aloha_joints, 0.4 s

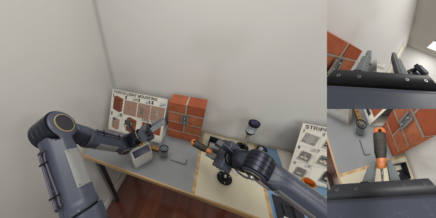R joints 44 78 99 120 74 -69 -6, 492 -42 219, 55 52 -66, 83 -28 48, 27. L joints 43 42 23 108 -86 -83 48, 523 198 306, 53 -71 47, -83 -33 44, 48. Torso joints 514. Base. Camera 56 29 743, 76 27 -59, 33 -94 0
[0.759, 0.735, 0.401, 1.893, -1.508, -1.454, 0.838, 0.44, 0.762, 1.356, 1.727, 2.091, 1.296, -1.210, -0.110, 0.24, 0.514, 0.000, 0.000, 0.000]

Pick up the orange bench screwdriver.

[0.787, 0.657, 0.307, 1.841, -1.787, -1.499, 1.131, 0.44, 0.617, 1.375, 1.689, 2.033, 1.303, -1.141, -0.336, 0.00, 0.517, 0.000, 0.000, 0.000]
